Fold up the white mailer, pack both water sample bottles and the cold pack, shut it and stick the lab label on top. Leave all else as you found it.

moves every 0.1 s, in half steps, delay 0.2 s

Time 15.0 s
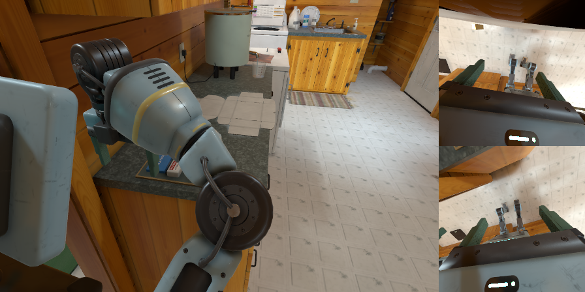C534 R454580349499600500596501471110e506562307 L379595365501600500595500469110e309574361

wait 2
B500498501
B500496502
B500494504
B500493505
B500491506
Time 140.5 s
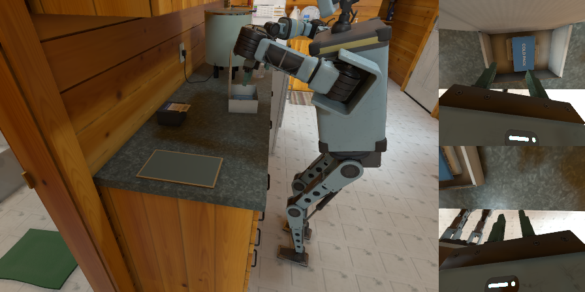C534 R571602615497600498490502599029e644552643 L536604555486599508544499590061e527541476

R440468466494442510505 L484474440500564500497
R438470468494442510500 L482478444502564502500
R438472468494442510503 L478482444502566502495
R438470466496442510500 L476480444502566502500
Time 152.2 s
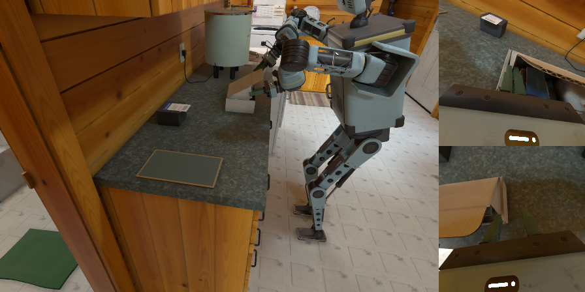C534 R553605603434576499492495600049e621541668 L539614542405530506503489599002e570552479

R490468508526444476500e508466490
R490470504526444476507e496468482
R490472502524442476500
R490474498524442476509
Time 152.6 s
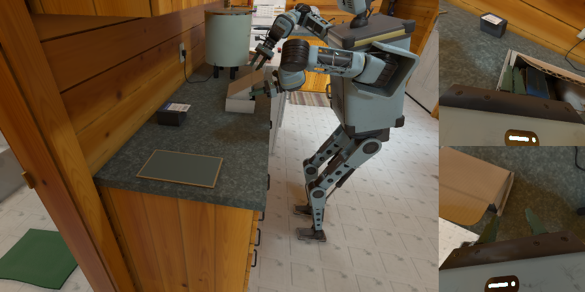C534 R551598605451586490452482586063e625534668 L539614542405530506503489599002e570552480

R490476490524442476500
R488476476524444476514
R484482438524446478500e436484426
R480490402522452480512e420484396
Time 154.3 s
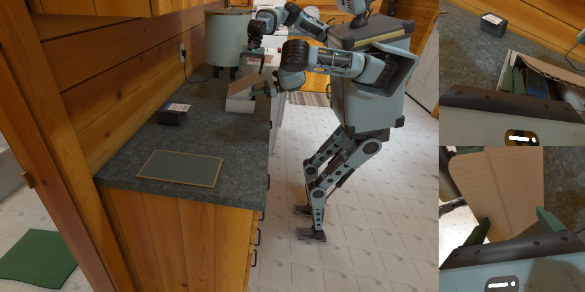C534 R541595570492600501401492509098e597531626 L539614542405530506503489599002e570553479

R502500500500500500503
L514498488500500490510
R500500500 L540490466498500470500
L534488444494502458508e516454408
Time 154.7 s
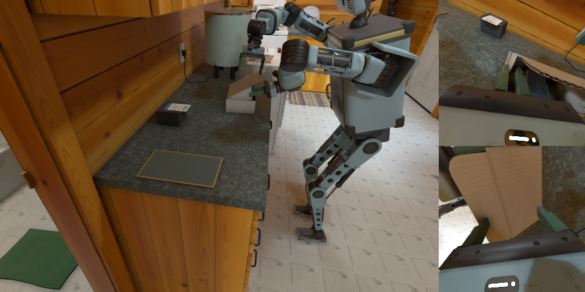C534 R541595570492600501401492509101e597531626 L540614541405530506503489599021e570553479

L500494430492510454500e532448378
L462496438492526464507e544458364
L440496458494546484500e548494366
L430494474494558500508e548522376
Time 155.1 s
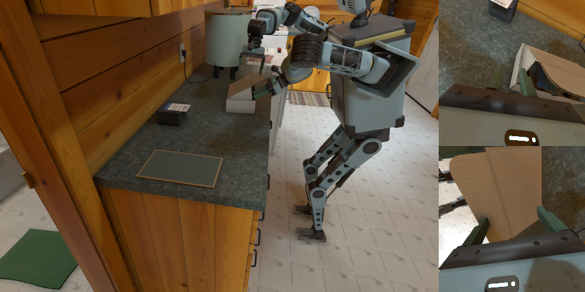C534 R541595570491600500401491509101e597531626 L543611530418556509506492600038e574545462

L424492480494562506500e548536392
L424492484494562506507e542534418
L428494488494560506500e528520452
L440494492494552506507e512498484
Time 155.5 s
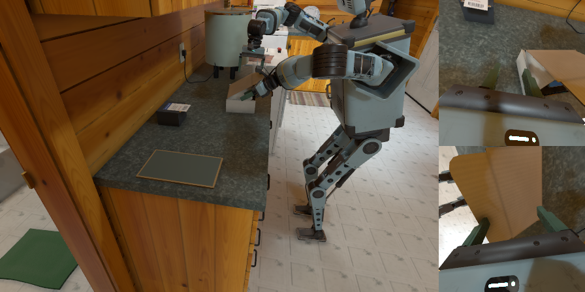C534 R541595570492600501401492509101e597531626 L528610524429558539546497589053e584547436

L458494498496536506500e500484506
L478496506498520504500e496482512
L488500508500514502500
L488502506500512500500
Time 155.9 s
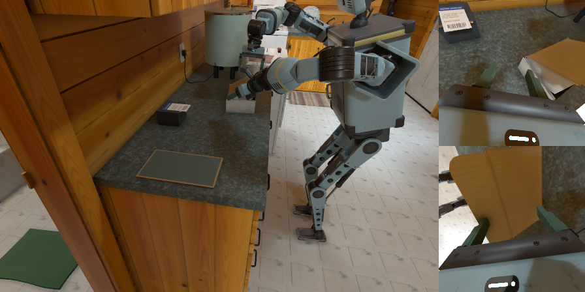C534 R541595570492600501401492509101e597531626 L517609522442558558572503569061e588547431

L486502506498512500500
L486500506498512502500
L486498504498512502500
L482494502500512504500
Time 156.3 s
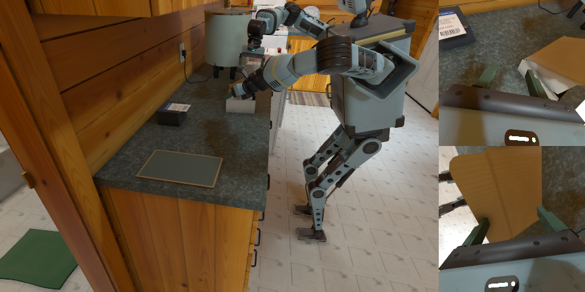C534 R541595570492600501401492509101e597531626 L514609524447558562578504562061e586542436

L482494504500512504500e492472532
L482506520498518500505e482488546
L466512558494532500500e464508576
L452514592494542504505e450536598
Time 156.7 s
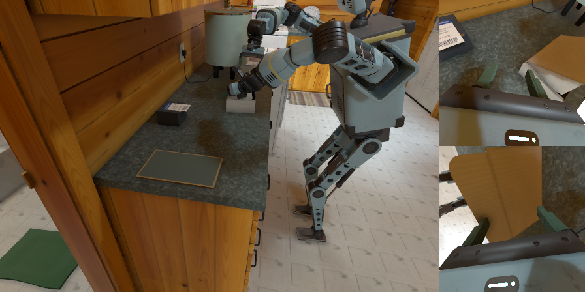C534 R541595570492600501401492509101e597531626 L510608525452557567583506555061e584534444

L456520606494544504500e448560604
R500508500 L464518606496542504504e458574596
R504528496500500498500 L472516590498534504500e470578584
R506552492500498496500 L478520578498526504500e478580578
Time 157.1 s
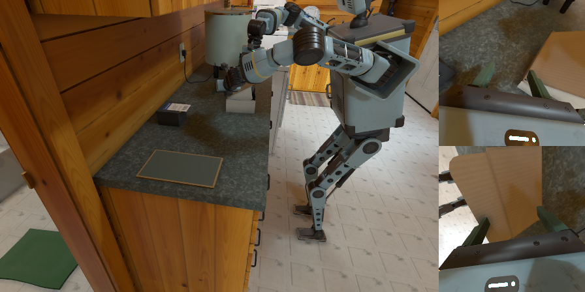C534 R541595570492600500401492509101e597531626 L502612544473559576596509527074e575541462

R506562490500498496500 L480516572498522504500e490576578
R512570494500498492500 L494530566498514502500e494570566
R516572496498500490500 L504534560e500552546
R520568498 L508528546e502532528
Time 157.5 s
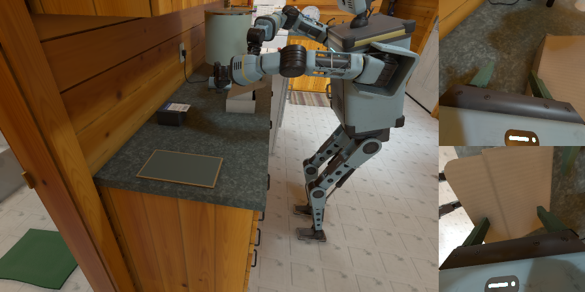C534 R543606569495600500400495508101e595535625 L498616561487561579599511507074e569558481

R524562498500500504500 L508524534
R514544500502500518500 L504512518
R500528500504500528500
R490514502504500528500
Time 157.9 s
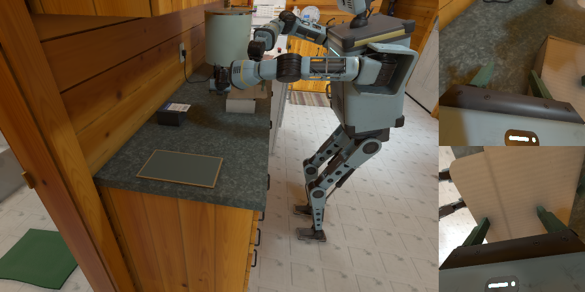C534 R547619568496600500400496508101e593541626 L499622570488560579599512507074e570566489

R486512502502500522500 L498500498
R482510502502500518500
R480508502502500518500
R480506502502500520497
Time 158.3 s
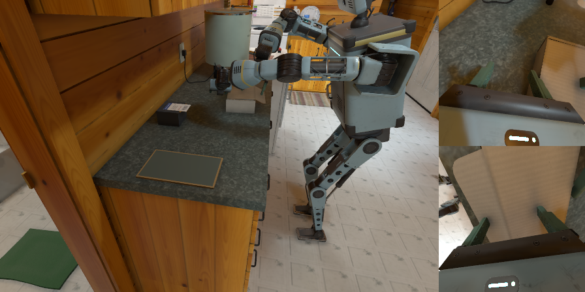C534 R546622568479598502403479508102e594539627 L499622570487560579599512507074e570567489

R482502502500500518500e504486496
R494496502500500510500
R508492502
R516482500
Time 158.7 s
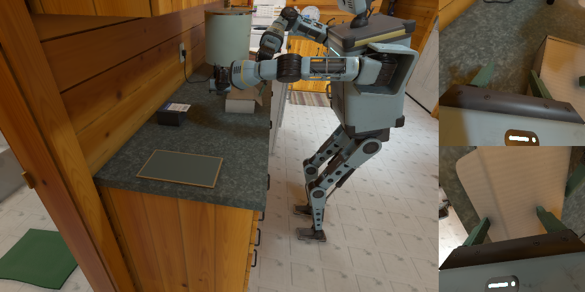C534 R544622568470595502405470508099e595537627 L499622570487560579599512507073e570567489

R520472500500500502507
R528448498
R536432498502500500510
R540454496e520462506
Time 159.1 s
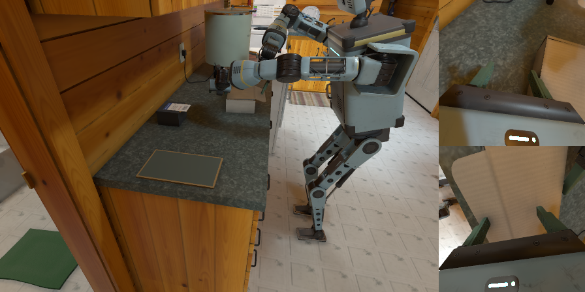C534 R548618568469595502405469508105e596534628 L499622570487560579599512507074e570567489

R538492496e512480500
R524520498
R508530500
R500522500
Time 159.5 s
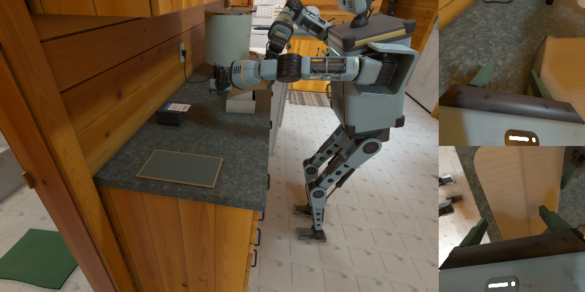C534 R556611567469595503405469507110e600527630 L499622570487560579599512507074e570567489

hold
hold
hold
R478496504498504476500 L504500504500502500500
R458492508496504454500 L506500508
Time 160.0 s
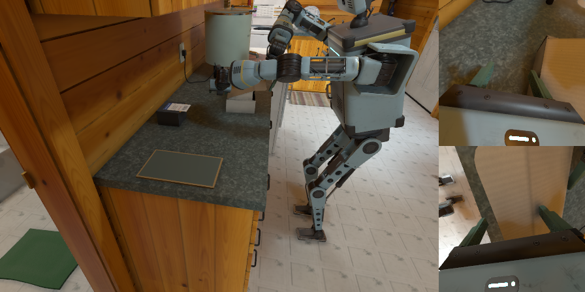C534 R556614567469595503405469507110e599529630 L499622570487560579599512507074e570567489

R454494506494502474500 L506502506500502500500
R460500504500500512500
R462504504502500530500e502488492 L504500500
R456512504502500526500e500492490 L506502502
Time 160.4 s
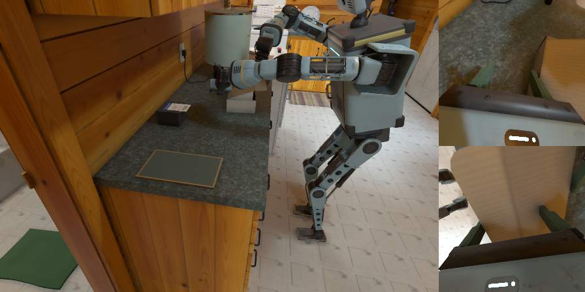C534 R549614569488599501401488510110e596535629 L500622571488560579599512506073e570566489

R448514506500502508500 L504504504500502498500
R444512506500502492482
R448514506
R458516506500500496490
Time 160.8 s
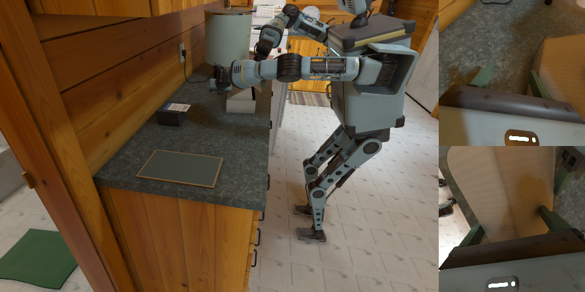C534 R542615569475597502404475509110e596535627 L500622571488560579599513506073e570567489

R482528502500500494490
R498516502498502494481
R510514500498502490500
R522522498498500480500
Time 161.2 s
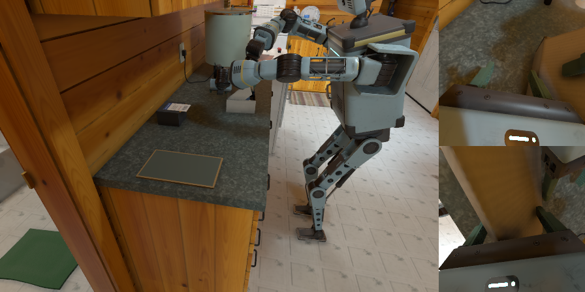C534 R533616570477597503403477509096e593539624 L500622571489560579599512505073e570567490

R520524498498500474500
R518522498496500470504
R518522498496500470500e490526484
R518522498496500470509
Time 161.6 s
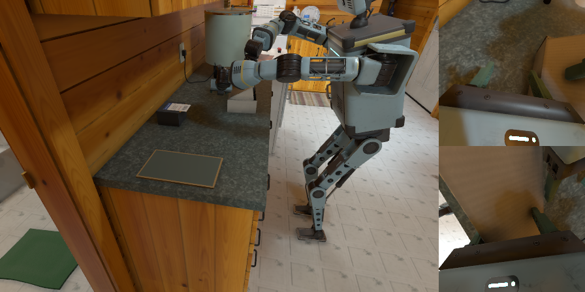C534 R535617570484599502402484510081e592542624 L500622571489560579599512505074e570567490

R524528498498500470500
R522522498498500476511 L498502500
R524528498498500476500
R516516498498500480500
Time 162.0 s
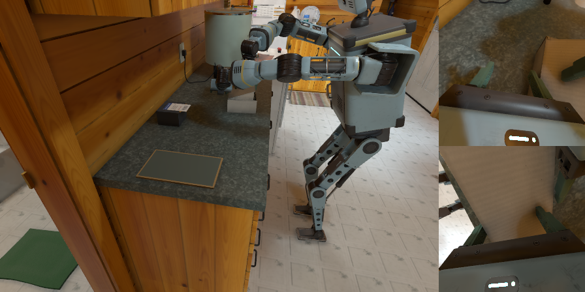C534 R537618570498600500401498510097e591544621 L500622571489560579599512505074e570567490

R516514498500500484500
hold
R512514500500500492500
hold
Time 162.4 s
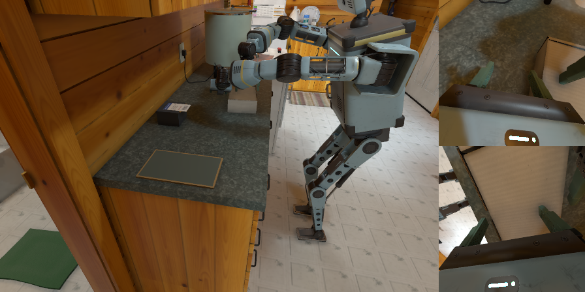C534 R540620569508600499401508510108e590548620 L500622571489560579599512505074e570567490

hold
R508480516498500494488 L484464466
R504450536496500496466 L466430430496498504491
R494444556494502504500e522468552 L456428408484492522500
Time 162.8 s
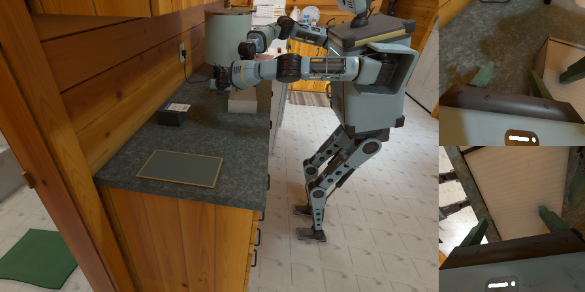C534 R540620569508600499401508510108e590547620 L500622571489560579599512505074e570567490

R492466568492500506465e526478562 L460458406470488540486e506420424
R490478578490500508500e528490570 L458472404462484550500e514420426
R488478576490500508468e530494566 L458474410462484552492e518426448
R488480566492500508500 L466484424468486544500e518438472
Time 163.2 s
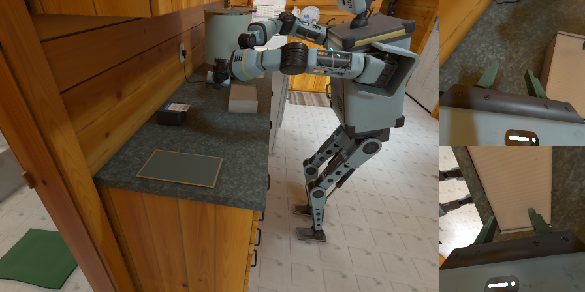C534 R540611580506600494401507510060e594543631 L492610554475566570596528508056e570553477

R492484550494500506500 L474492442476490534500e516450494
R494490542496502504500 L478502448478490528500e512458510
R492490534496502504500 L480498454480490524492e510468508
R496494518 L486500466486494518500e506482504
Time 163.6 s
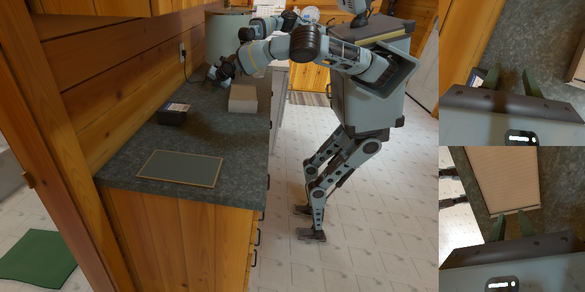C534 R537607594501599488400502509028e600542643 L485606537446568550581559507048e574540470

L490504474490496514500e502496496
L492512478490496510500e498506494
L490504482492496510500e498510486
L498516488492498510500e492538462
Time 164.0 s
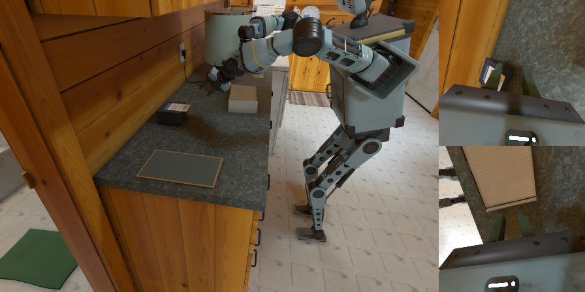C534 R537606599499599486401500510028e602542646 L482607529435564540571570503040e575535470

L494508482492498512500e492560438
L486500472492496514500e494560442
L484496470490494514494e498544462
L484514468486494518500e498560464
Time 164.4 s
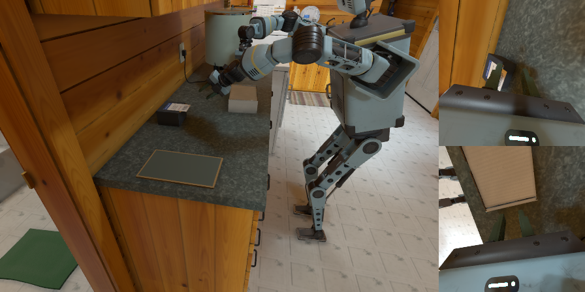C534 R537606599499599486401500510028e602542646 L481608526429561535565576500040e574542462

L476522456480492528500e500590456
L470538446480490530500e502602462
L470536454486494520500e502582480
L478532472492498510500e502554494
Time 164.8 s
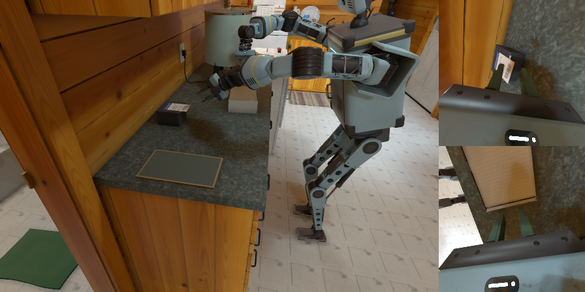C534 R537605599499599486401500510028e602542646 L477610518419554524554584494034e574556454

L490518490
hold
L500502502
hold
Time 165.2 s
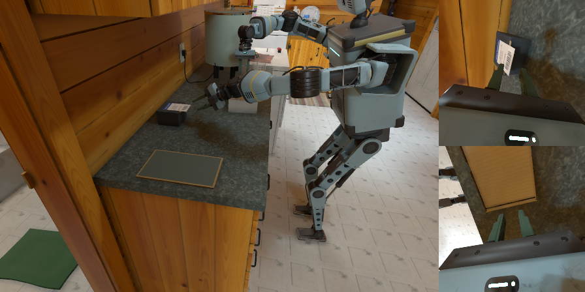C534 R536605598499599486401500510028e602542646 L472616511414547518546588490034e574568451

hold
hold
L478508502500496500497
L456516504e490532540
L454516506500496500500e490538542
